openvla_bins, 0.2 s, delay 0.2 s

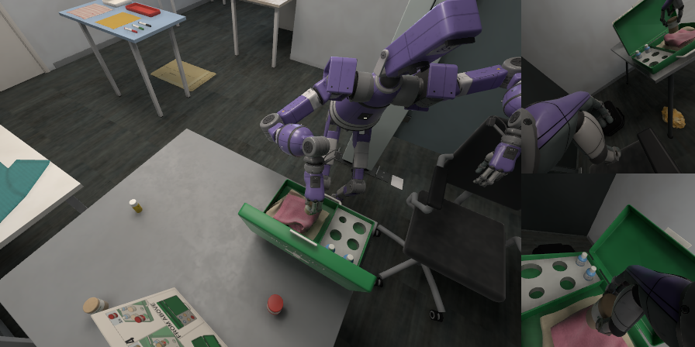R 195 113 877, -1 61 79, -3 79 -61, 37, tips 16 19 124, 24 71 125, 6 71 125, -10 43 55. L 821 10 888, -1 61 79, 47 -70 54, 45, tips 15 -17 124, 24 -76 125, 7 -77 125, -10 -40 66. Base. Camera 1648, 1 -61 -79

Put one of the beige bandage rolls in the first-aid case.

158 145 118 128 128 128 58 128 128 128 128 128 128 128 128 128 128 128 128 128 128 128 128 128 128 120 128 128 128 128 128 128 128 128 128 128 128 128 128 128 128
